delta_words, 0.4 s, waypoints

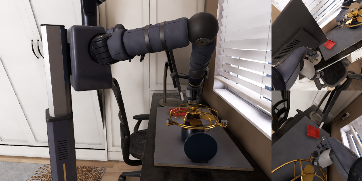R 274 310 959, -1 100 0, 18 0 98, 18, tips 16 24 124, 15 71 126, 6 43 74, -10 40 66, -21 39 60. L -4 94 1290, -1 100 1, -100 -1 9, 56, tips 15 -11 124, 23 -83 125, 7 -82 125, -10 -40 66, -21 -39 60. Base. Camera 454, 0 23 97, 100 2 0

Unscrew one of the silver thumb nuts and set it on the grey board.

R down 1 cw 23 open 1t500500500i500500500m500500500r500500500l499500500 L right 0 open 1t500500500i500500500m500500500r500500501l501500500 B500500500
